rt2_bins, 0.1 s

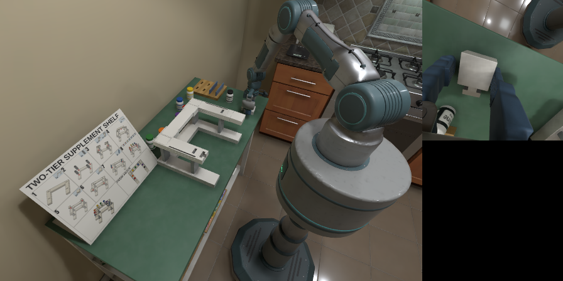R 447 -422 16, 0 -1 -100, -13 99 -1, 68. Base. Camera 205 615 844, 29 -63 -72, -89 -45 4

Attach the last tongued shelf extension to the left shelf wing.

0 128 128 128 128 127 128 62 128 128 128
